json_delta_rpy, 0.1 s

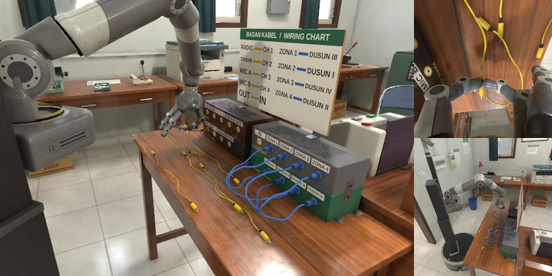R 676 -79 76, 6 14 -99, -67 74 7, 1, tips 0 -14 158, 30 108 170, 0 10 160, -30 108 170. Base. Camera -349 -600 494, 86 36 -37, 39 -92 0

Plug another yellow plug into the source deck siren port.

{"arm": {"position": {"x": -15.8, "y": -0.8, "z": 19.7}, "rotation": {"roll": 0.0, "pitch": 0.6, "yaw": -3.0}}}
